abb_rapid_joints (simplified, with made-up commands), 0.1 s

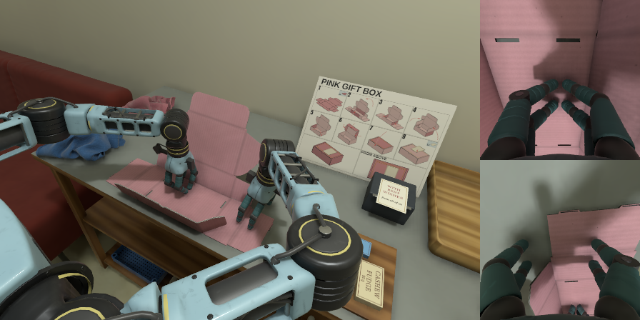R joints 93 44 -103 82 101 -73 -139, 544 -211 23, 1 16 -99, -100 8 1, 91, tips 19 -54 131, 19 54 131, -19 54 131, -19 -54 131. L joints 82 15 -89 75 83 -87 -120, 515 26 18, 0 0 -100, 100 0 0, 5, tips 18 11 131, 19 -10 131, -19 -10 131, -19 10 131. Torso joints 603. Base. Camera 63 -389 614, 70 34 -63, 48 -88 5
T_ROB_R: MoveAbsJ [93.0,43.6,-103.3,81.8,101.1,-73.5,-139.5], v10, fine, tool0;
T_ROB_R: g_MoveTo 91.1;
T_ROB_R: Set_thumb [18.6,-53.8,131.3];
T_ROB_R: Set_index [18.6,53.5,131.1];
T_ROB_R: Set_middle [-18.6,54.3,131.2];
T_ROB_R: Set_ring [-18.6,-54.0,131.1];
T_ROB_L: MoveAbsJ [82.3,14.6,-88.6,75.2,82.7,-87.4,-119.6], v10, fine, tool0;
T_ROB_L: g_MoveTo 4.6;
T_ROB_L: Set_thumb [18.4,10.6,131.3];
T_ROB_L: Set_index [18.6,-10.2,131.2];
T_ROB_L: Set_middle [-18.6,-10.2,131.2];
T_ROB_L: Set_ring [-18.6,10.0,131.2];
Set_torso [602.6];
Set_base [0.0,0.0,0.0];

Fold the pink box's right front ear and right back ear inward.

T_ROB_R: MoveAbsJ [92.3,44.1,-102.4,84.8,100.5,-74.7,-149.3], v150, fine, tool0;
T_ROB_R: Set_thumb [18.6,-54.0,131.3];
T_ROB_R: Set_index [18.6,53.9,131.0];
T_ROB_R: Set_middle [-18.6,54.0,131.1];
T_ROB_R: Set_ring [-18.6,-53.5,131.0];
T_ROB_L: MoveAbsJ [81.7,14.5,-89.0,75.0,82.4,-86.7,-119.7], v30, fine, tool0;
T_ROB_L: g_MoveTo 13.4;
T_ROB_L: Set_thumb [18.4,11.6,132.3];
T_ROB_L: Set_index [18.6,-17.0,133.1];
T_ROB_L: Set_middle [-18.6,-14.9,133.1];
T_ROB_L: Set_ring [-18.6,11.2,131.0];
